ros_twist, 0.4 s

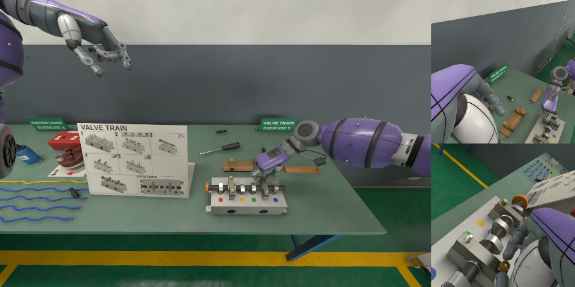R 431 -178 109, -1 5 -100, -15 99 5, 9, tips 17 30 106, 18 64 108, 6 44 74, -10 40 66. L 461 223 489, -40 -49 -77, -77 64 0, 25, tips 15 -19 125, 15 -75 125, 6 -43 74, -10 -40 66. Base. Head 0 42. Camera 117 0 575, 74 0 -67, 0 -100 0

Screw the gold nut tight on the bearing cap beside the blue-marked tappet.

right_twist: {linear: {x: -0.004, y: 0.003, z: 0.000}, angular: {x: 0.01, y: 0.00, z: 1.78}}
right_gripper: {position: 0.009}
right_thumb: {thumb_x: 0.000, thumb_y: 0.000, thumb_z: 0.000}
right_index: {index_x: 0.000, index_y: 0.000, index_z: 0.000}
right_middle: {middle_x: 0.000, middle_y: 0.000, middle_z: 0.000}
right_ring: {ring_x: 0.000, ring_y: 0.000, ring_z: 0.000}
left_twist: {linear: {x: 0.000, y: 0.000, z: 0.000}, angular: {x: 0.00, y: 0.00, z: 0.00}}
left_gripper: {position: 0.025}
left_thumb: {thumb_x: 0.000, thumb_y: 0.000, thumb_z: 0.000}
left_index: {index_x: 0.000, index_y: 0.000, index_z: 0.000}
left_middle: {middle_x: 0.000, middle_y: 0.000, middle_z: 0.000}
left_ring: {ring_x: 0.000, ring_y: 0.000, ring_z: 0.000}
cmd_vel: {linear: {x: 0.000, y: 0.000}, angular: {z: 0.000}}
head: {pan: 0.00, tilt: 0.00}
